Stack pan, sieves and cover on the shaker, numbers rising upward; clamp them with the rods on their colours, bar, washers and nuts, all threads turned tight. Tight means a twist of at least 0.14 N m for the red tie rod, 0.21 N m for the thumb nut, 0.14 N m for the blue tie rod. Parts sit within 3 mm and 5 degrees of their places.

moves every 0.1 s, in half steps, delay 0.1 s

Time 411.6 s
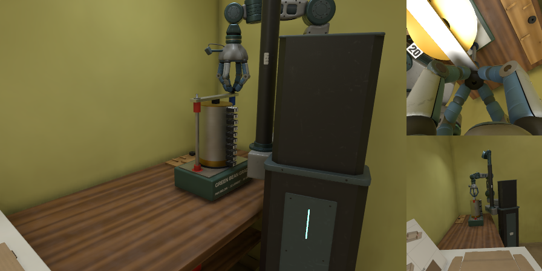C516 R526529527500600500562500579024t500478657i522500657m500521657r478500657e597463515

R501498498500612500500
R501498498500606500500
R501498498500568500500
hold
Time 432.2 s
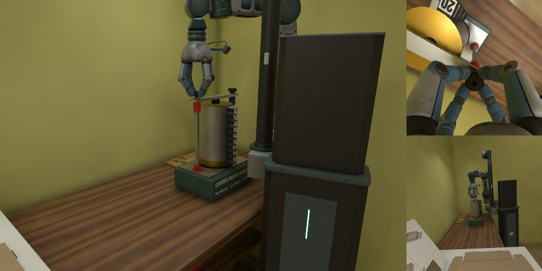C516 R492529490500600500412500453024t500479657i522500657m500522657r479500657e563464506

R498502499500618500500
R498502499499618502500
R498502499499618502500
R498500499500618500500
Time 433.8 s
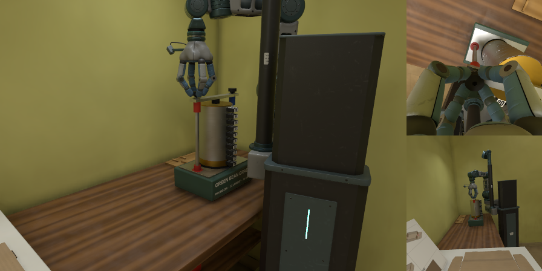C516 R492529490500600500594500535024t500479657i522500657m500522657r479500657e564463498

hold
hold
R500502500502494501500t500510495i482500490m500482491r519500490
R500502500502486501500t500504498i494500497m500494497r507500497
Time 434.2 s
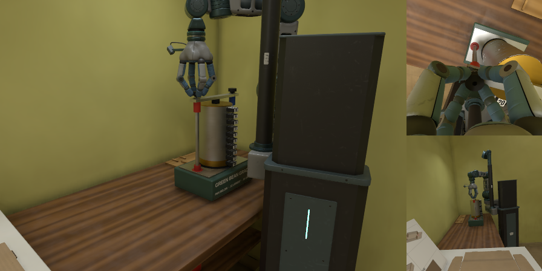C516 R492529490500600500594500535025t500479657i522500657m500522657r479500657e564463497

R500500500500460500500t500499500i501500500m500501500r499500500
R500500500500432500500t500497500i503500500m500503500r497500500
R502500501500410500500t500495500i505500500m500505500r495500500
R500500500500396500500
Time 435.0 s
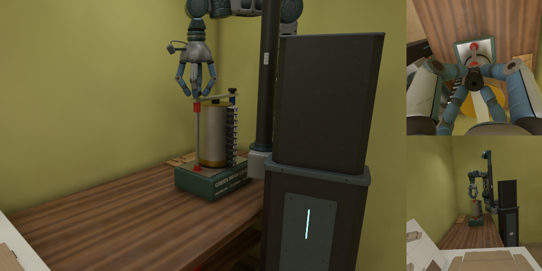C516 R492529490500600500503500600037t500473657i528500657m500528657r472500658e563463501

R500498500500390500500
R500500500500390500500
R500500500500390500500
R500500500500388500500
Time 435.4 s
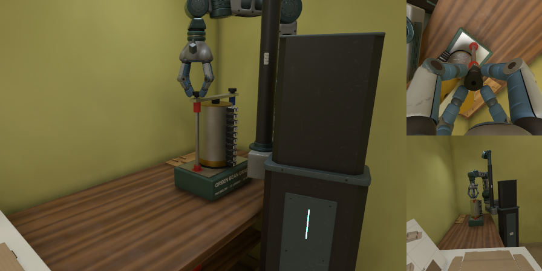C516 R492529490500600500429500570037t500472657i528500657m500528657r472500658e563463503

R500500500500388500500
R500498500500390500500
R502498501500390500500
R502500501501390498500
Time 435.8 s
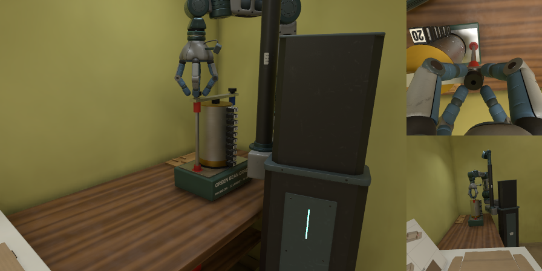C516 R492528490500600500400500494037t500472657i528500657m500528657r472500658e563463505

R500500500501390498500
R499500497500388500500
R500498500499388502500
R502498501500390500500
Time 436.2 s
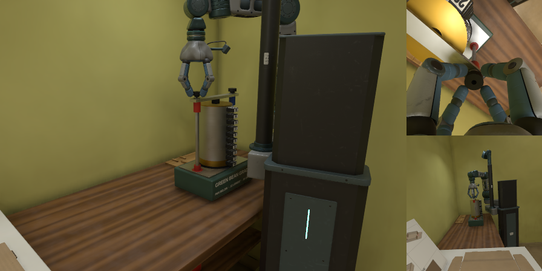C516 R492528490500600500437500422037t500472657i528500657m500528657r472500658e562464506

R500500500500390500500
R498500499500390500500
R500500500500390500500
R503500499500390500500
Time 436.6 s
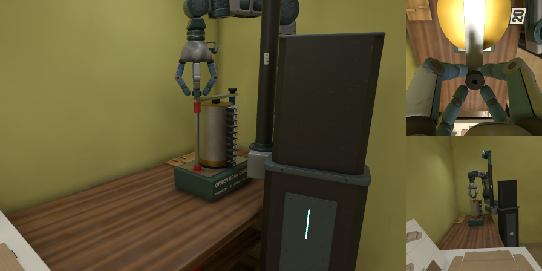C516 R492528490500600500514500401037t500472657i528500657m500528657r472500658e562464507

R501498498499388502500
R500498500499388502500
R500500500502390501500
R500500500502398501500
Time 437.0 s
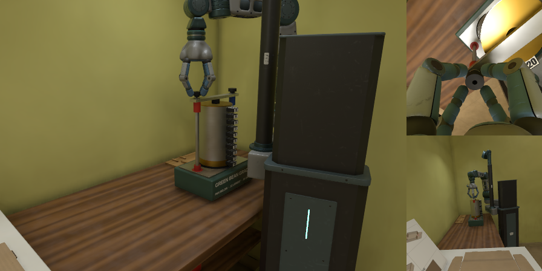C516 R492528490500600500583500444037t500472657i528500657m500528657r472500658e562464507

R500498500500434500500
hold
hold
hold
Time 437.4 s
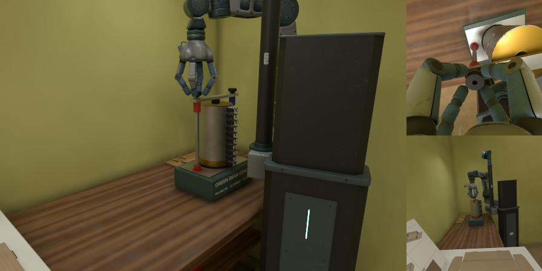C516 R492528490500600500598500480037t500472657i528500657m500528657r472500658e562464507

R503500499500504500500t500504500i495500500m500496500r505500500
R500500500500510500500
R500500500500524500500t500504500r505500500
R500500500500540500500t500504500i495500500m500496500r505500500
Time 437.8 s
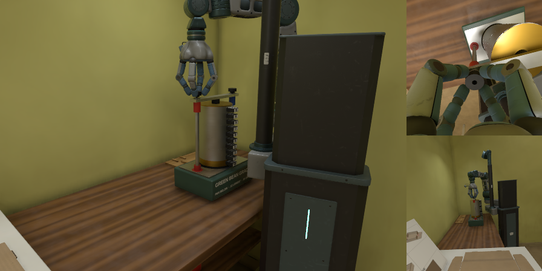C516 R492528490500600500597500475031t500475657i525500657m500525657r476500658e562464507

R500500500500570500500t500504500i495500500m500496500r505500500
R500500500500598500500t500504501i499500500m500499501r501500500
R500500500500610500500t500503499i494500497m500495498r507500497
R501502498500612500500t500508495i485500492m500486493r516500492
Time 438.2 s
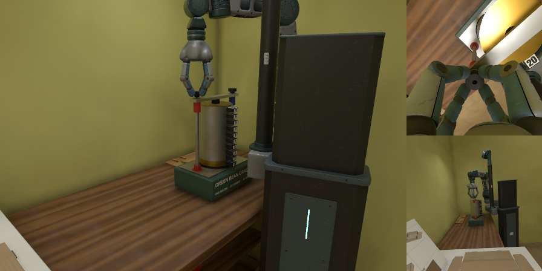C516 R492528490500600500567500426027t500478658i523500658m500524658r477500658e562464507

R501502498500614500500t500514491i476500487m500477487r524500486
R500500500500614500500t500514492i476500487m500477487r524500486
R500498500500614500500m500478488r524500487
R501498498500614500500
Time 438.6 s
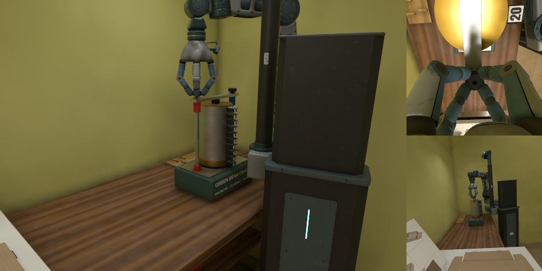C516 R492528490500600500489500401024t500479656i522500657m500522657r479500657e563464507

R498498499500614500500
R498498499500612500500
R499498497500612500500
R498498499500614500500
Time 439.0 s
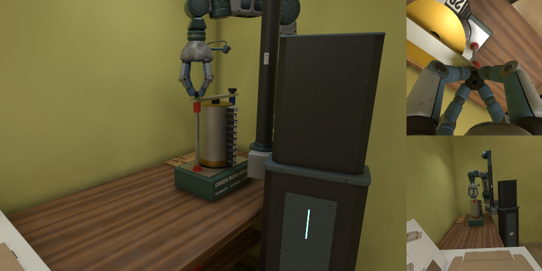C516 R492528490500600500418500442024t500479656i522500657m500522656r479500657e562464506

R498498499500614500500
R498498499500614500500
R498498499499614502500
R498498499499612502500
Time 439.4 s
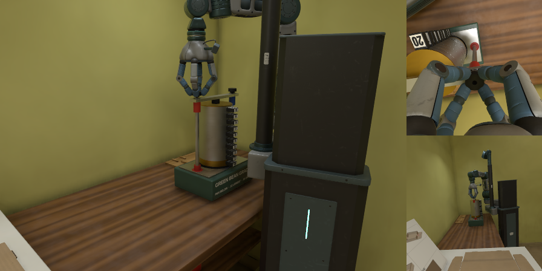C516 R492528490500600500403500524024t500479656i522500657m500522656r479500657e562463505

R498498499500612500500e501498487
R498498499500614500500
R498498499500614500500
R499498502500614500500
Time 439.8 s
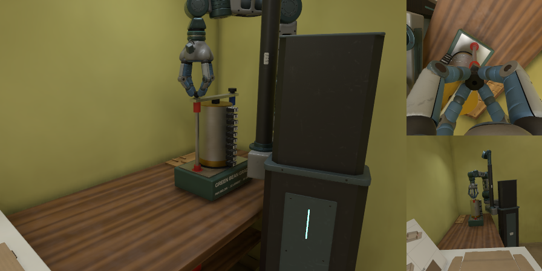C516 R492529490500600500453500588024t500479656i522500657m500522656r479500657e563463503

R499498502500614500500
R500498500500614500500
R499498502500614500500
R499498502500614500500
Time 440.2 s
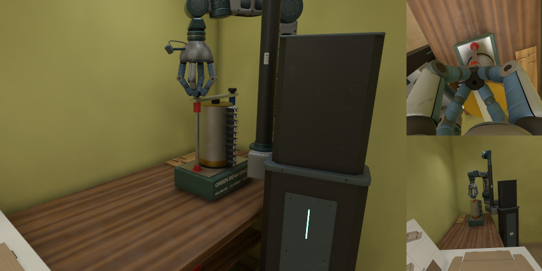C516 R492529490500600500535500594024t500479656i522500657m500522656r479500657e563463501

R500498500502614501500
R500498500502606501500
R500498500500566500500
R500498500500524500500
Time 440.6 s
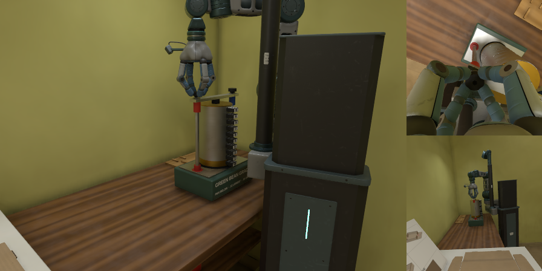C516 R492529490500600500591500541024t500479656i522500657m500522657r479500657e564463498

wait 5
R500496500
hold
hold
R502496501500496500500t500507497i488500494m500489495r512500494
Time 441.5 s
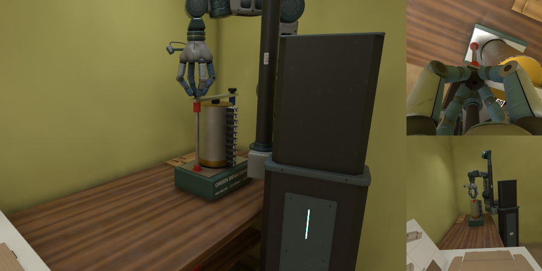C516 R492529490500600500593500537024t500479656i522500657m500522657r479500657e564463498

R502496501500486500500t500499500i499500500m500499500r499500500
R502496501500460500500t500498500i502500500m500502500r498500500
R500498500499432502500t500496500i504500500m500504500r496500500
R500498500499410502500
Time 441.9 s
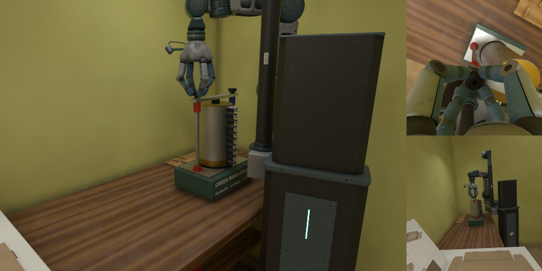C516 R492528490500600500587500550028t500477657i523500658m500524657r477500658e564463498

R500500500500396500500
R502500501501390498500
R502500501500390500500i502500500r498500500
R500500500500388500500t500498500m500501500
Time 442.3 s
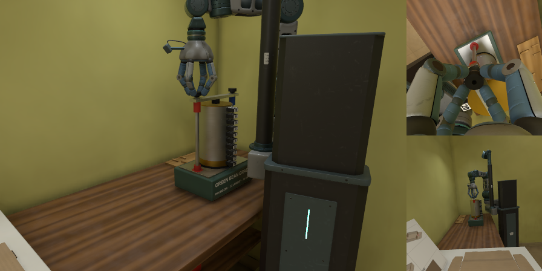C516 R492528490500600500530500595033t500474657i526500657m500527657r474500658e563463501

R500500500500388500500t500498501r498500500
R500500500500390500500t500498501i501500500m500501500
R500500500500390500500
R500500500500388500500t500499500
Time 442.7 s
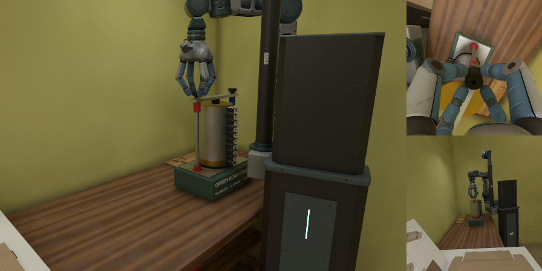C516 R492528490500600500450500587036t500472657i528500657m500527657r472500658e563463503

R500500500500388500500
R500500500500388500500
R502500501500390500500m500501500
R501500498500390500500
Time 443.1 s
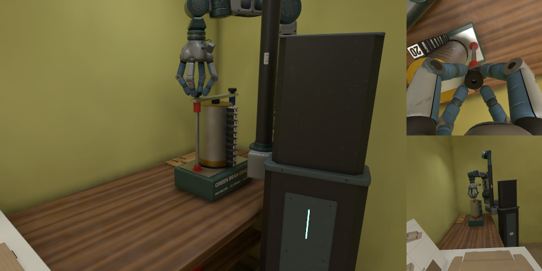C516 R492528490500600500402500521038t500472657i528500657m500528657r472500658e563463505

R501500498500390500500
R500500500500390500500
R500498500500388500500
R500498500500388500500
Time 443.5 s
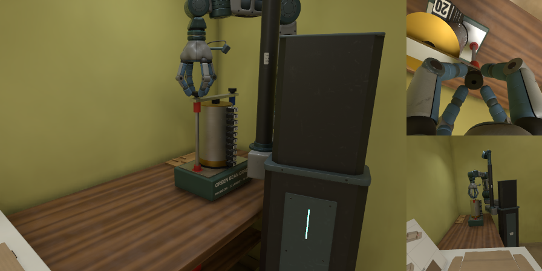C516 R492528490500600500418500442038t500471657i528500657m500529657r472500658e563463506

R500500500500390500500
R500500500502390501500
R500500500502388501500
R501500498500388500500
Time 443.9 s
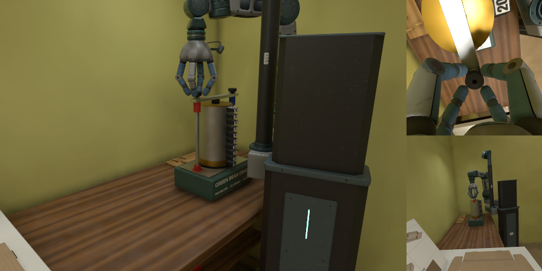C516 R492528490500600500487500401038t500471657i528500657m500529657r472500658e562464507

R500500500500390500500
R500500500500390500500
R502500501500390500500
R502500501500388500500
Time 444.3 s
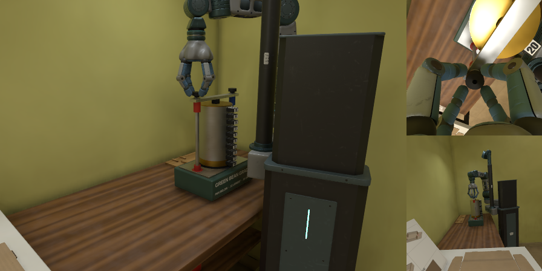C516 R492528490500600500565500424038t500471657i528500657m500529657r472500658e562464507

R500500500500396500500
R501498498500436500500
R501498498499476502500
hold
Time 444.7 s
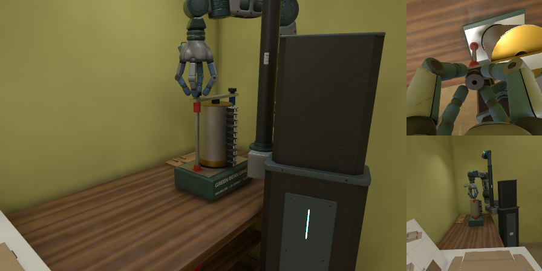C516 R492528490501600500598499483038t500471657i528500657m500529657r472500658e562464507

hold
R500500500500506500500t500505500i495500500m500496500r505500500
R500500500500512500500
R500500500500524500500t500505500r505500500
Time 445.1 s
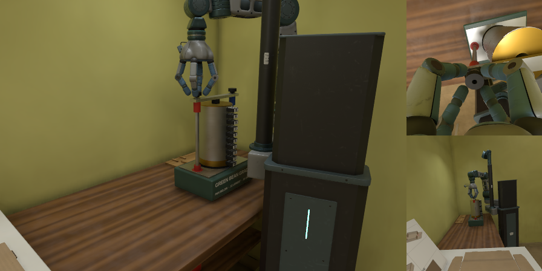C516 R492528490500600500599500483037t500472657i527500657m500528657r473500658e562464508

R500500500500540500500t500505500i495500500m500496500r505500500
R500500500500570500500t500505500i495500500m500496500r505500500
R500500500500598500500t500499500i501500500r501500500
R500500500501610498500t500504498i494500497m500495498r507500497
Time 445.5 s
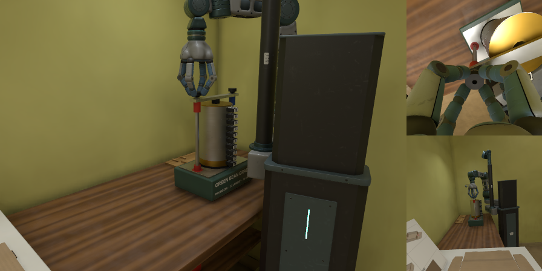C516 R492528490500600500588500453027t500478658i523500658m500524657r477500658e562464507

R500502500501614498500t500510495i484500492m500486493r516500492
R500500500500614500500t500516492i476500487m500478488r524500487
R501500498500614500500t500516492i475500487m500478488r524500487
R501500498500614500500i476500487
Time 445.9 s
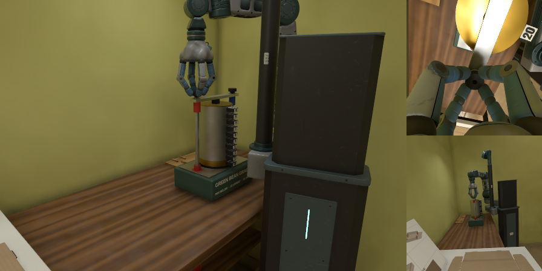C516 R492528490500600500524500403025t500479657i522500657m500522657r479500657e562464507

R501498498500614500500t500515493
R500498500500614500500
R500498500500614500500
R501498498500614500500
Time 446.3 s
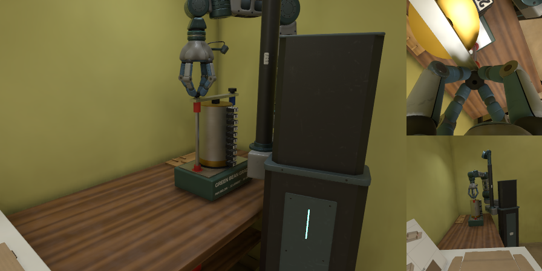C516 R492528490500600500443500418024t500479657i522500657m500522657r479500657e563464506

R500498500500616500500
R498498499500616500500
R498498499500614500500
R500498500499614502500
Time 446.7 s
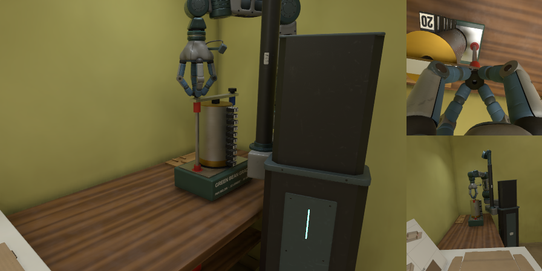C516 R492528490500600500401500490024t500479657i522500657m500522657r479500657e563463505

R500498500499614502500
R498498499500614500500
R498498499500614500500
R500498500500614500500
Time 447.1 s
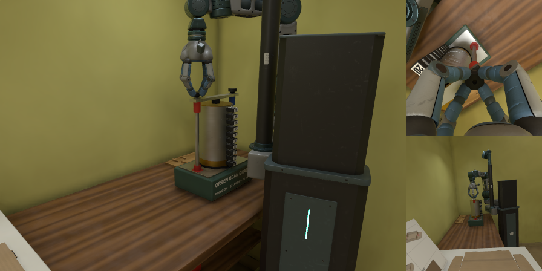C516 R492528490500600500427500568024t500479657i522500657m500522657r479500657e563463504

R500498500499614502500e504498486
R499498502500616500500
R500498500500616500500
R500498500500614500500
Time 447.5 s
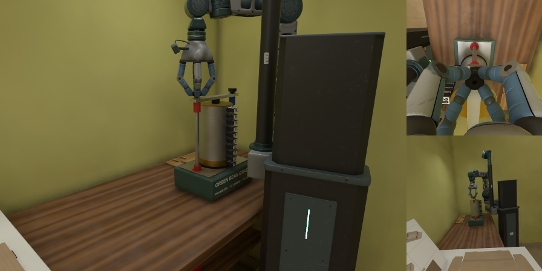C516 R492529490500600500503500600024t500479657i522500657m500522657r479500657e563463502

R500498500500614500500
R500498500500614500500
R500498500502606501500
R500498500502568501500
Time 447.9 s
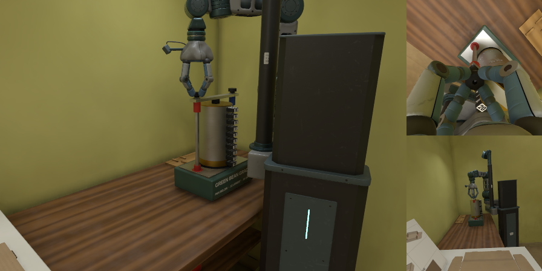C516 R492529490500600499577500563024t500479657i522500657m500522657r479500657e564463499

hold
R502498501500504500500
hold
hold
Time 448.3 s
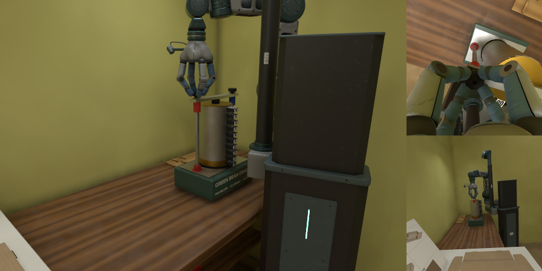C516 R492529490500600500593500537024t500479657i522500657m500522657r479500657e564463498

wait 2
R500498500500496500500t500507497i488500495m500489495r513500494
R499498502500486500500t500501500i501500500m500501500r501500500
R501498503500460500500t500498500i502500500m500502500r498500500
R502500501500432500500t500496500i504500500m500504500r496500500
R502500501500408500500t500496499i504500499m500504499r496500499
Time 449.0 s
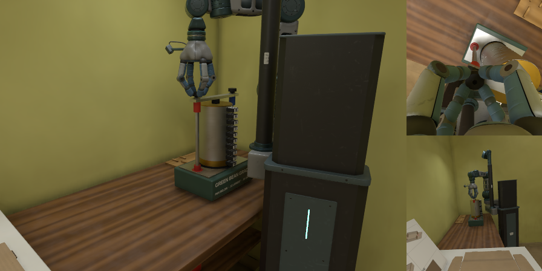C516 R492528490500600500587500550028t500478657i523500657m500524657r477500658e564463499

R500500500500396500500i503500500m500503500
R500500500500390500500t500498500m500501500
R500500500500388500500i501500500r498500500
R500500500500388500500t500498500i501500500
